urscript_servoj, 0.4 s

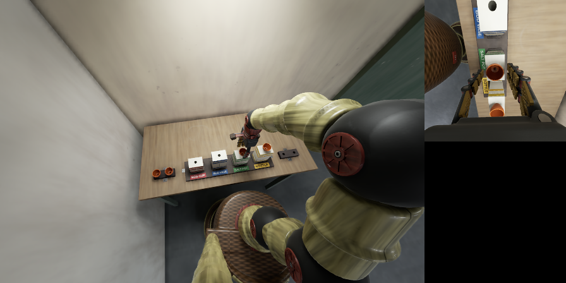R joints -6 -12 37 118 -1 37 84, 399 37 1003, 0 -1 -100, 98 22 0, 61. Torso joints 249. Camera 42 195 1723, 49 2 -87, 5 -100 0
servoj([-0.1027, -0.2165, 0.6397, 2.0652, -0.0122, 0.6463, 1.4631])
rq_move(137)
set_torso([0.249])

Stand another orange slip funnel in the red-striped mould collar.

servoj([-0.2833, -0.2561, 0.5951, 2.0700, -0.0119, 0.7287, 1.6435])
